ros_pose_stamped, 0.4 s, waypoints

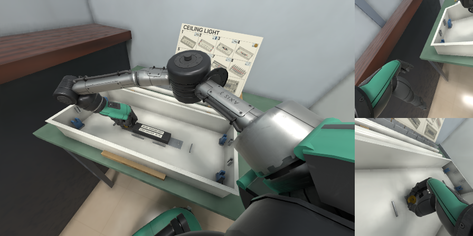R 536 -62 23, 0 -1 -100, -17 -99 1, 17, tips 15 32 124, 24 64 125, 6 64 125, -11 43 56, -22 42 51. L 461 285 141, 0 0 -100, -100 0 0, 96, tips 15 12 123, 21 -106 124, 4 -106 125, -13 -107 122, -28 -104 102. Base. Head -32 37. Camera 152 -45 426, 56 -42 -72, -52 -85 10
right_pose: {position: {x: 0.5356, y: -0.0619, z: 0.0229}, orientation: {x: 0.996, y: -0.086, z: 0.001, w: 0.005}}
right_gripper: {position: 0.0170}
right_thumb: {thumb_x: 0.0152, thumb_y: 0.0320, thumb_z: 0.1239}
right_index: {index_x: 0.0240, index_y: 0.0643, index_z: 0.1254}
right_middle: {middle_x: 0.0062, middle_y: 0.0638, middle_z: 0.1255}
right_ring: {ring_x: -0.0105, ring_y: 0.0433, ring_z: 0.0558}
right_little: {little_x: -0.0219, little_y: 0.0416, little_z: 0.0512}
left_pose: {position: {x: 0.4609, y: 0.2851, z: 0.1412}, orientation: {x: 0.707, y: -0.707, z: -0.001, w: 0.000}}
left_gripper: {position: 0.0960}
left_thumb: {thumb_x: 0.0150, thumb_y: 0.0120, thumb_z: 0.1231}
left_index: {index_x: 0.0211, index_y: -0.1057, index_z: 0.1242}
left_middle: {middle_x: 0.0040, middle_y: -0.1062, middle_z: 0.1253}
left_ring: {ring_x: -0.0126, ring_y: -0.1069, ring_z: 0.1215}
left_little: {little_x: -0.0281, little_y: -0.1044, little_z: 0.1022}
base: {forward: 0.0000, left: 0.0000, turn_left: 0.000}
head: {pan: -0.553, tilt: 0.647}

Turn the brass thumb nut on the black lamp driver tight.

right_pose: {position: {x: 0.5366, y: -0.0627, z: 0.0249}, orientation: {x: 1.000, y: 0.001, z: 0.000, w: 0.004}}
right_gripper: {position: 0.0179}
right_thumb: {thumb_x: 0.0148, thumb_y: 0.0308, thumb_z: 0.1237}
right_index: {index_x: 0.0237, index_y: 0.0653, index_z: 0.1252}
right_middle: {middle_x: 0.0058, middle_y: 0.0647, middle_z: 0.1253}
right_ring: {ring_x: -0.0108, ring_y: 0.0437, ring_z: 0.0555}
right_little: {little_x: -0.0211, little_y: 0.0407, little_z: 0.0521}
left_pose: {position: {x: 0.4607, y: 0.2849, z: 0.1412}, orientation: {x: 0.707, y: -0.707, z: 0.000, w: 0.000}}
head: {pan: -0.551, tilt: 0.648}
